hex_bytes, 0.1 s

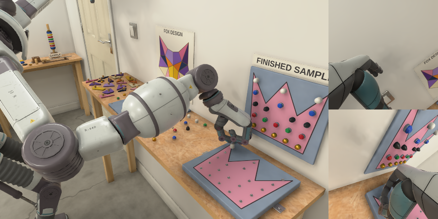R 216 467 645, -1 100 0, 92 1 -38, 0, tips 24 47 133, 28 66 136, 9 54 93. L -284 1 1247, 30 94 19, -84 35 -42, 119, tips 22 14 152, 30 -130 154, 6 -130 154. Base. Camera 1346, -1 46 89, 100 3 0

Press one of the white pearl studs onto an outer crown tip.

8027FC82A800800800FFD800800800800800800800800800800800800800800800000800800800800800800800800800800800800
